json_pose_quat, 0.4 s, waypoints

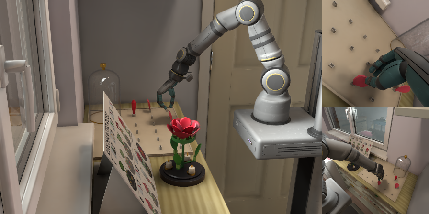R 431 -177 92, -17 0 -99, 99 0 -17, 11, tips 13 27 105, 18 51 105, 4 51 105. Base. Camera 671 1375 711, -13 -92 -37, -99 13 1
{"arm": {"position": [0.431, -0.177, 0.092], "rotation": [0.060, -0.705, -0.704, 0.060], "gripper": 0.011, "thumb": [0.013, 0.027, 0.105], "index": [0.018, 0.051, 0.105], "middle": [0.004, 0.051, 0.105]}, "base": [0.000, 0.000, 0.000]}

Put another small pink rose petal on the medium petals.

{"arm": {"position": [0.427, -0.175, 0.070], "rotation": [0.059, -0.705, -0.704, 0.061], "thumb": [0.013, 0.028, 0.104]}}
